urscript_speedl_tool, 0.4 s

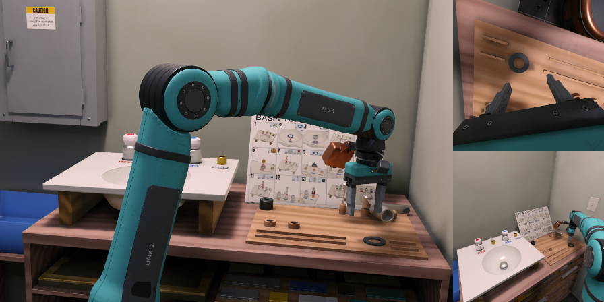R 363 418 1284, -1 100 1, -94 0 -35, 72. Base. Camera 1328, 1 21 98, 100 -3 0

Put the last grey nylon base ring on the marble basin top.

speedl(in_tool([0.036, -0.024, 0.070, 0.00, 0.00, -0.06]), a=5)
rq_move(87)
set_base([0.000, 0.000, 0.000])
